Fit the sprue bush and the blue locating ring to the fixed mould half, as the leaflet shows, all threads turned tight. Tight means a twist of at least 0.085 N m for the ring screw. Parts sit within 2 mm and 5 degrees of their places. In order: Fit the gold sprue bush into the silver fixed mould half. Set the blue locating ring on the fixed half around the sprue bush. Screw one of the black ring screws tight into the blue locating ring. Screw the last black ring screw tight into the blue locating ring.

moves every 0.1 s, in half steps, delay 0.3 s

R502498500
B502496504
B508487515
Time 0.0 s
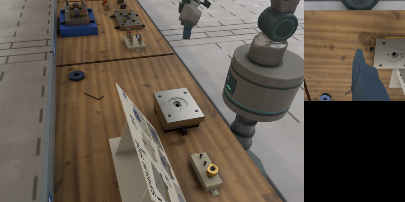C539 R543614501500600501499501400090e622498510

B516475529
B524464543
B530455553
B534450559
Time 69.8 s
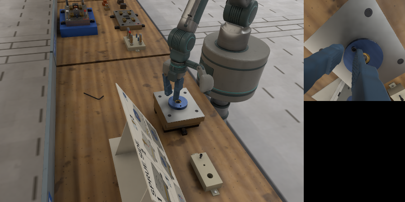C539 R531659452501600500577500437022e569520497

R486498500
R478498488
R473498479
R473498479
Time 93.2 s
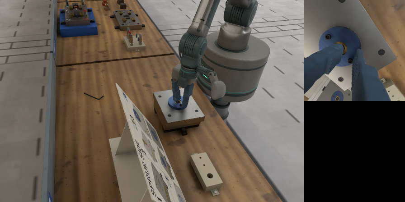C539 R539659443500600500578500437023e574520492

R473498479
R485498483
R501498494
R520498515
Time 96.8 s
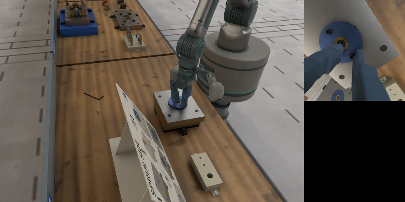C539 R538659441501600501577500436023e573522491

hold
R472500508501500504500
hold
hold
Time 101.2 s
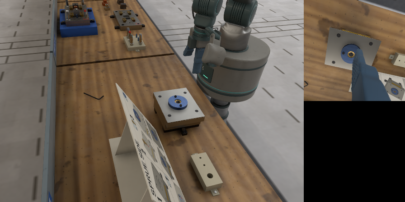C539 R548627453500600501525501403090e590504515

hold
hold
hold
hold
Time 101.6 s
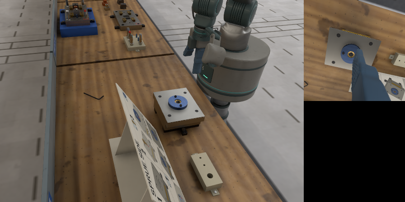C539 R548627453500600501525501403090e590504515

done
